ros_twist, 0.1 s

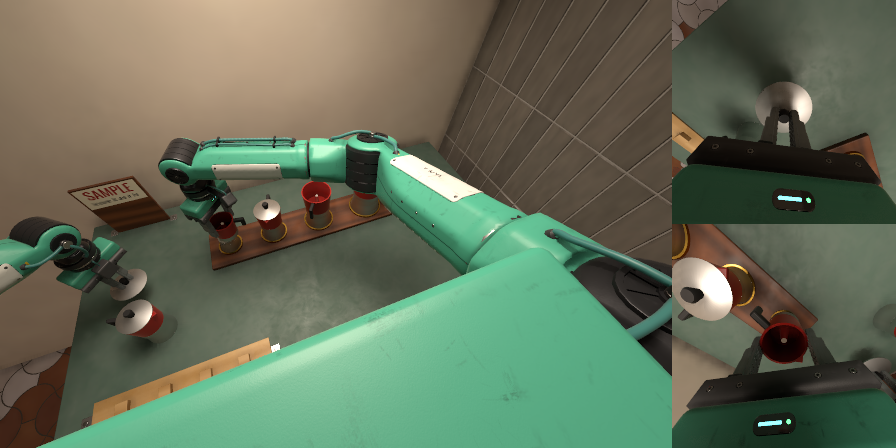R 599 118 157, -1 0 -100, -76 65 1, 62. L 556 390 94, 0 -1 -100, 76 -65 1, 16. Base. Camera 124 -22 717, 53 -21 -82, -36 -93 0

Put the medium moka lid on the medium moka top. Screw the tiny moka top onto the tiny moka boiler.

right_twist: {linear: {x: 0.007, y: 0.003, z: -0.005}, angular: {x: 0.00, y: 0.00, z: 0.00}}
right_gripper: {position: 0.053}
left_twist: {linear: {x: 0.000, y: 0.000, z: 0.000}, angular: {x: 0.00, y: 0.00, z: 0.00}}
left_gripper: {position: 0.007}
cmd_vel: {linear: {x: 0.000, y: 0.000}, angular: {z: 0.00}}
